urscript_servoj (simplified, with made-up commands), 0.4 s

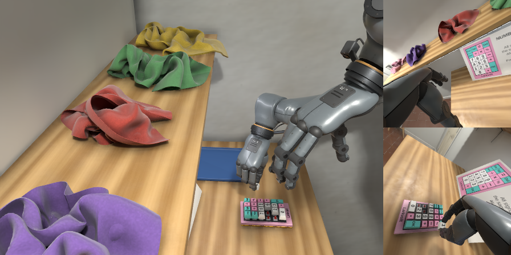R joints -23 43 3 128 48 -69 -17, 405 -347 87, -7 -10 -99, 84 52 -11, 3, tips 17 32 123, 25 60 125, 6 43 73, -13 40 64. L joints 89 52 -59 109 -112 93 -107, 500 0 392, 0 0 -100, -100 0 0, 96, tips 17 13 122, 29 -106 123, 6 -107 125, -18 -107 121. Torso joints 726. Camera 825 399 715, -27 -84 -47, -95 32 -3
right: servoj([-0.3978, 0.7490, 0.0556, 2.2416, 0.8411, -1.1960, -0.2889])
right: rq_move(248)
right: set_thumb([0.017, 0.032, 0.123])
right: set_index([0.025, 0.060, 0.125])
right: set_middle([0.006, 0.043, 0.073])
right: set_ring([-0.013, 0.040, 0.064])
left: servoj([1.5517, 0.9103, -1.0256, 1.8963, -1.9558, 1.6158, -1.8742])
left: rq_move(0)
left: set_thumb([0.017, 0.013, 0.122])
left: set_index([0.029, -0.106, 0.123])
left: set_middle([0.006, -0.107, 0.125])
left: set_ring([-0.018, -0.107, 0.121])
set_torso([0.726])

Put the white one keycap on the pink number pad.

right: servoj([-0.3256, 0.7614, -0.1666, 2.2778, 0.8140, -1.2183, -0.4094])
right: rq_move(255)
right: set_thumb([0.017, 0.034, 0.123])
right: set_index([0.025, 0.058, 0.124])
right: set_ring([-0.013, 0.040, 0.065])
left: servoj([1.5520, 0.9089, -1.0262, 1.8961, -1.9565, 1.6160, -1.8733])
